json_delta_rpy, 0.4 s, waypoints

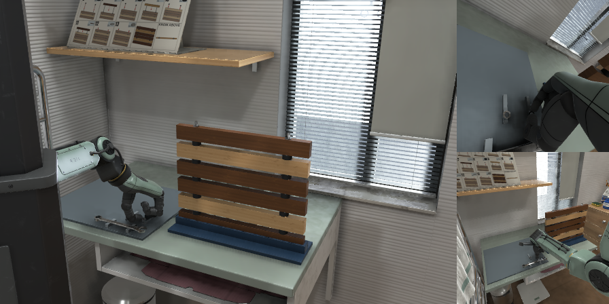R 401 -328 757, 0 0 -100, 19 -98 0, 0, tips 23 40 129, 25 66 131, 8 53 85, -13 48 76. Base. Camera -745 -151 1342, 89 -33 -31, -34 -94 1

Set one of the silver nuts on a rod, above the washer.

{"arm": {"position": {"x": -0.6, "y": 0.2, "z": 19.7}, "thumb": {"thumb_x": 0.6, "thumb_y": 4.2, "thumb_z": -2.2}, "index": {"index_x": 0.7, "index_y": -4.8, "index_z": -2.1}, "middle": {"middle_x": 0.0, "middle_y": 0.1, "middle_z": -6.3}, "ring": {"ring_x": 0.0, "ring_y": 0.5, "ring_z": -3.7}}, "base": {"forward": 0.0, "left": 0.1, "turn_left": 0.0}}
